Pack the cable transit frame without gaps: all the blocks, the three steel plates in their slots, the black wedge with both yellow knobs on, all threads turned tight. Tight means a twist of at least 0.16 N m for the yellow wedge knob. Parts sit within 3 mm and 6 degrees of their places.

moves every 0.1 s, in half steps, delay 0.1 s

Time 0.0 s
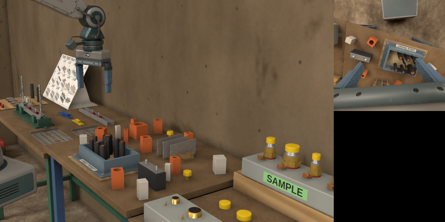C514 R440577611500600500417500556110e370489567

hold
B503500495
B510500483
B520499465
R504502501 B530499447
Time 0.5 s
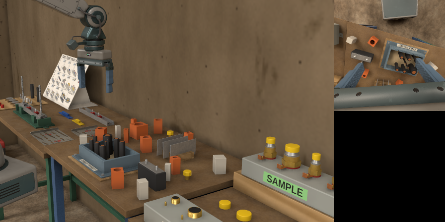C514 R444577610500600500420500560110e373489569

B538498435
R503500499 B542497428
B543497425
B541497430
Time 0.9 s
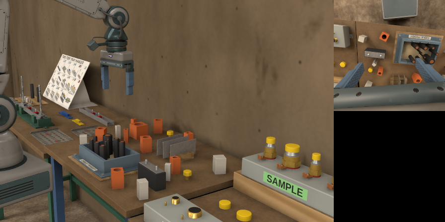C514 R465577603499600500433500574110e387489577

B537498440
B530498451
B520499467
R498500500 B509499485
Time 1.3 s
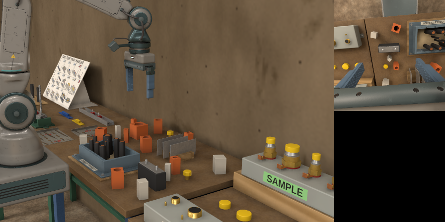C514 R480577596499600500445500583110e399489582

hold
R496498502
hold
hold
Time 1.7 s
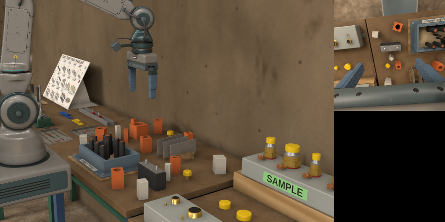C514 R480577596500600500445500583110e399489582

hold
hold
R492500520500496500460 B500500500
R481502544500492500460
R469518570500488500460
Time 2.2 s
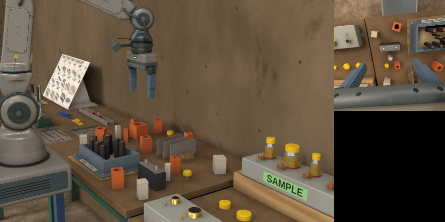C514 R479577600499600500442500582070e398489582

R461536584500484500500
R459548592500482500500
R459550594500482500500
R459550592502482500500
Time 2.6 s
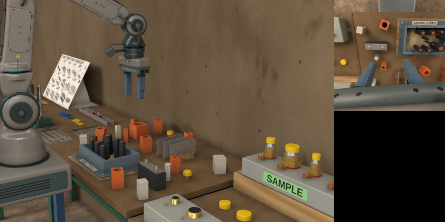C514 R471585618500600499433500575058e399489585

R459550592502482500500
R459548592502482500500
R459548594500482500500
R459550594500482500500
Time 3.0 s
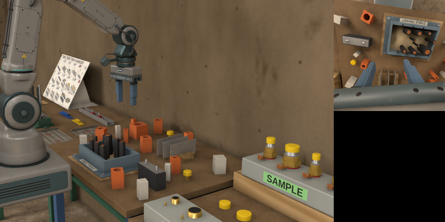C514 R462595636500600500424500566058e403491591

R459550592500482500500
R459548592502480500500
R459548592502482500500
R459548592502482500500
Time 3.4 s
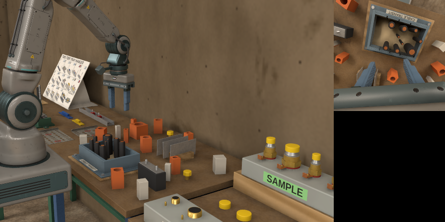C514 R455604653500600500417500556058e409493598

R459550594500482500500
R459548594500482500500
R459550592500482500500
R459550592502482500500
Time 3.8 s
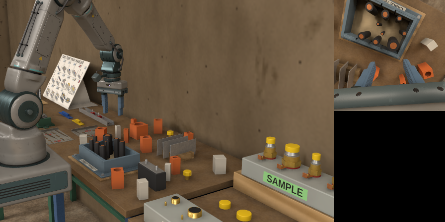C514 R446615674500600499410500544058e416500614

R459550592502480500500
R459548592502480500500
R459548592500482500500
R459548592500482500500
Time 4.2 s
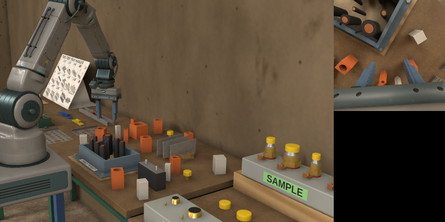C514 R438624690500600500406500533058e419506625

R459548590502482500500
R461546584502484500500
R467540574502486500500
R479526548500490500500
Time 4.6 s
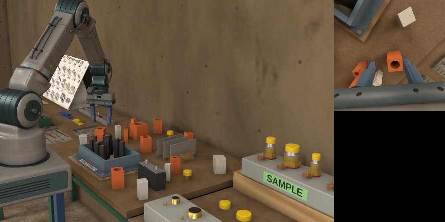C514 R430635709500600500402500521058e419519643

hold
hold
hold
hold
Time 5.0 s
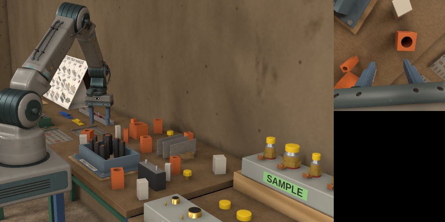C514 R429636712500600500402500519058e419521645

hold
R490490494502502500500
R478484486502504500500
R460490474500510500500
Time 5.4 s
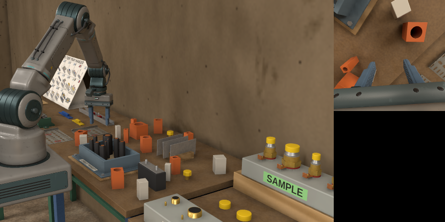C514 R427634711500600501402500520058e418519643

R448504465500514500500
R448510465500516500500
R458508474500512500500
R476504484
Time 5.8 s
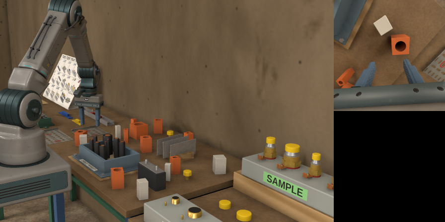C514 R418635705500600501404500529058e413516642

R492502494500502500500
hold
R500500500
hold
R494498498
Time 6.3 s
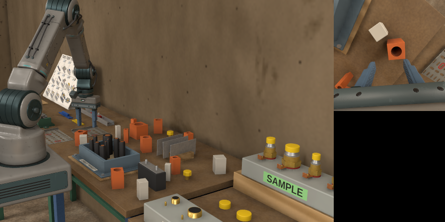C514 R416636703500600501405500530058e411515641

R486490492
R476492486
R470502480498498500500
R474510484
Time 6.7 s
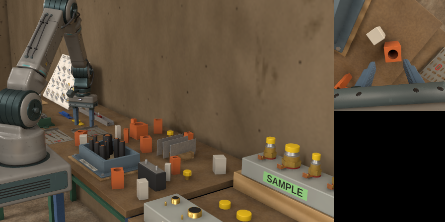C514 R412635701500600500404500530058e409513640

R486508492
hold
hold
hold
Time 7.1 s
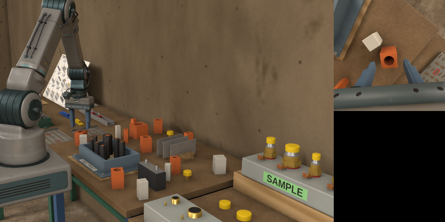C514 R410636700500600500404500529058e408513640

R500512500
R502526500
R502536498
R502534498502500500500
R500520498
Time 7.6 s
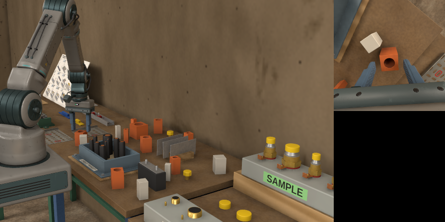C514 R411640700500600499404500529058e409515643

hold
hold
R500500500500500500460
R500500500500500500460
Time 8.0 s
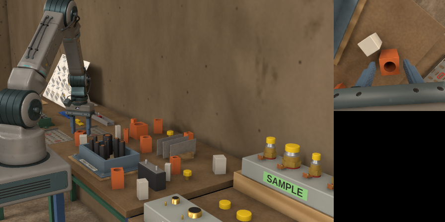C514 R411643700500600501404500529057e409516644

R500500500500500500460
R500500500500500500490
R500500500500500500490
R500500500500500500490
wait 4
R500472500
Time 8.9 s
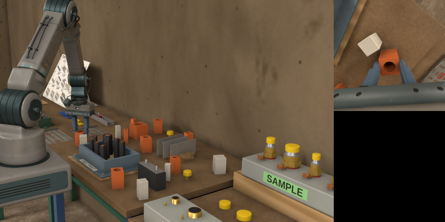C514 R411643700500600500404500529039e409516644

R500442500
R502412498
R506400492
R520404480500506500500
